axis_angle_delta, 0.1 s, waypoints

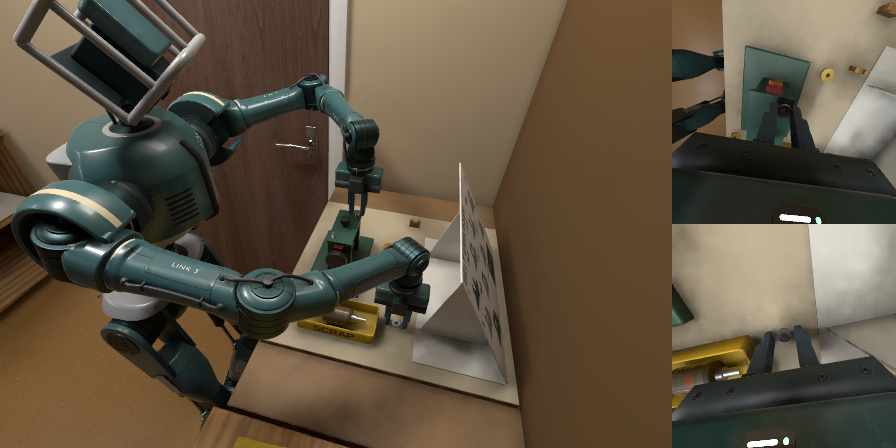R 579 -46 28, 0 0 -100, 99 -10 0, 29. L 452 175 171, 0 0 -100, 100 -9 0, 18. Base. Camera 512 -564 715, -12 77 -63, 99 17 2

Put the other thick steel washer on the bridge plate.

right position: 0.0 0.0 0.0; rotation: -0.92 -0.36 0.15 0.4; gripper: 1.0
left position: 0.0 0.0 0.1; rotation: -0.24 -0.97 0.02 0.3; gripper: 1.0
base: -0.1 0.0 0.0
